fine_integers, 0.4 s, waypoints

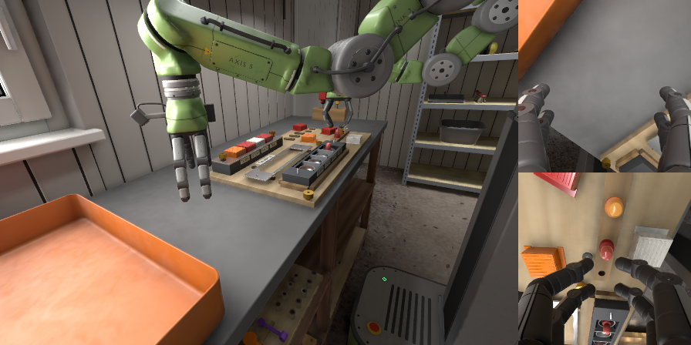R 406 -124 936, -2 20 -98, -99 -16 -1, 25, tips 18 -20 147, 18 21 146, -18 20 146, -18 -20 146. L 488 519 967, 0 0 -100, 69 -72 0, 126, tips 18 74 147, 18 -74 147, -18 -74 147, -18 74 147. Base. Camera 144 801 1152, 52 -75 -40, -83 -55 -6
40572,-12403,93601,-22888,19376,2189,2478,1821,-2020,14679,1842,2059,14624,-1842,1960,14621,-1842,-2010,14643,48848,51896,96706,29110,11713,38,12610,1842,7400,14658,1842,-7408,14654,-1842,-7408,14654,-1842,7407,14654,0,0,0

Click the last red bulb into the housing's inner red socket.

40255,-12618,91442,-22810,19450,2295,2514,1822,-2039,14683,1842,2106,14628,-1842,1929,14611,-1842,-1961,14649,48837,51875,96716,29110,11713,43,12610,1842,7402,14657,1842,-7409,14653,-1842,-7409,14653,-1842,7410,14653,2,-5,-1
